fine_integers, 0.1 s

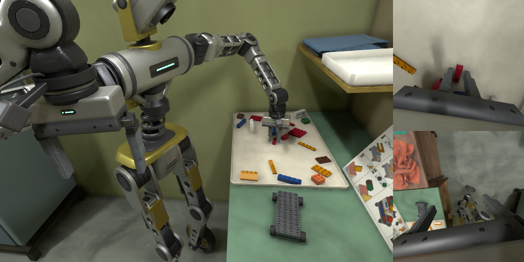R 289 -340 401, 0 0 -100, -81 -59 0, 110. L 311 411 25, 0 0 -100, -98 -21 0, 26. Base. Camera 587 -455 609, -56 66 -51, 80 60 -10
28948,-34001,40086,27936,-14289,8,11000,31136,41083,2469,24433,-19717,-61,2596,0,0,0

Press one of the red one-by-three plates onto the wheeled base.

28938,-34006,40085,27936,-14290,7,11000,31150,41036,2414,24431,-19726,-50,2596,1,0,0
